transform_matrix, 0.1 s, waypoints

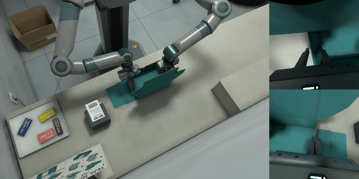R 565 -138 871, 51 1 -86, 2 -100 0, 2. L 543 94 885, 0 4 -100, 2 -100 -4, 47. Base. Camera 971 -382 2084, -31 19 -93, 42 91 5
right matrix: 0.862 0.022 0.506 0.565 0.019 -1.000 0.012 -0.138 0.506 0.000 -0.863 0.871; gripper: 0.002
left matrix: 1.000 0.017 -0.001 0.543 0.017 -0.999 0.041 0.094 0.000 -0.041 -0.999 0.885; gripper: 0.047
base: 0.000 0.000 0.000

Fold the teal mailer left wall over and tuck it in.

right matrix: 0.866 0.021 0.499 0.565 0.014 -1.000 0.019 -0.138 0.499 -0.009 -0.866 0.862; gripper: 0.001
left matrix: 1.000 0.017 -0.001 0.544 0.017 -0.995 0.097 0.096 0.001 -0.097 -0.995 0.878
base: -0.001 -0.001 0.000
